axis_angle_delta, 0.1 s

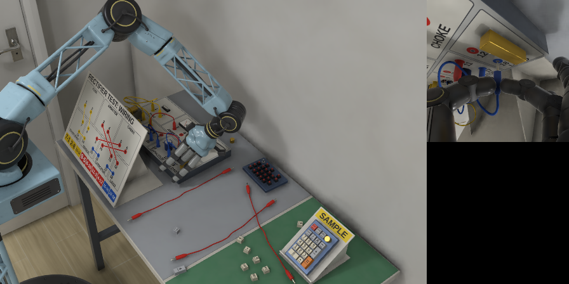R 616 -49 71, -42 53 -73, -79 -61 1, 4, tips 0 -15 159, 30 89 178, 0 13 160, -30 90 178. Base. Camera -204 -1207 1358, 49 58 -65, 76 -64 1

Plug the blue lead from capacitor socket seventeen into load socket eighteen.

position: -0.1 0.0 -0.3; gripper: 0.0; thumb: 0.0 0.9 -0.6; index: 0.0 0.4 -0.1; middle: 0.0 -1.4 -0.8; ring: 0.0 0.2 -0.1
base: 0.0 0.0 0.0
